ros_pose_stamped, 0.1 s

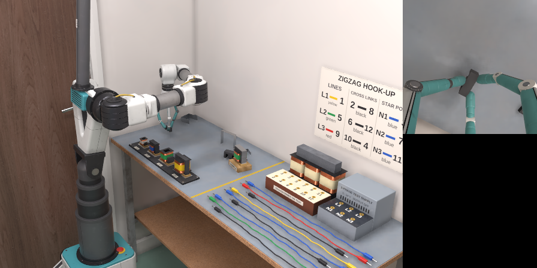R 507 183 848, -1 1 -100, -100 -8 1, 21, tips 0 -14 201, 16 9 200, -15 10 199. Base. Camera -622 -1761 1837, 51 75 -42, 82 -57 0
pose: {position: {x: 0.5070, y: 0.1827, z: 0.8485}, orientation: {x: 0.735, y: -0.678, z: -0.010, w: 0.000}}
gripper: {position: 0.0206}
thumb: {thumb_x: 0.0000, thumb_y: -0.0138, thumb_z: 0.2007}
index: {index_x: 0.0159, index_y: 0.0093, index_z: 0.1995}
middle: {middle_x: -0.0150, middle_y: 0.0097, middle_z: 0.1988}
base: {forward: 0.0000, left: 0.0000, turn_left: 0.000}

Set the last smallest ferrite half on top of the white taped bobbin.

pose: {position: {x: 0.4844, y: 0.1744, z: 0.8857}, orientation: {x: 0.732, y: -0.681, z: -0.033, w: -0.005}}
gripper: {position: 0.0059}
thumb: {thumb_x: 0.0000, thumb_y: -0.0054, thumb_z: 0.1979}
index: {index_x: 0.0154, index_y: 0.0031, index_z: 0.1985}
middle: {middle_x: -0.0143, middle_y: 0.0033, middle_z: 0.1975}
